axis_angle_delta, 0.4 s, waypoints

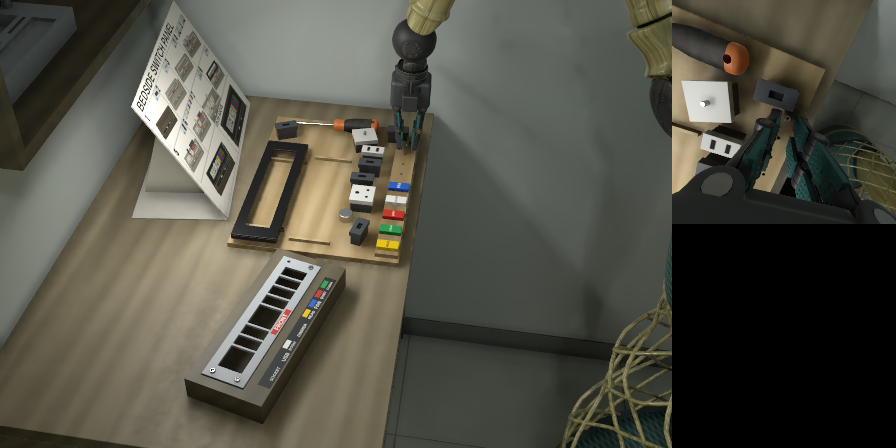R 367 -674 833, 0 0 -100, -89 46 0, 18. Base. Camera 1052 649 1868, -28 -70 -65, -93 36 0

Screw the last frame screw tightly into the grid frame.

position: 0.0 0.1 -1.1; rotation: 0.01 0.01 1.00 0.5
base: 0.0 0.0 0.0
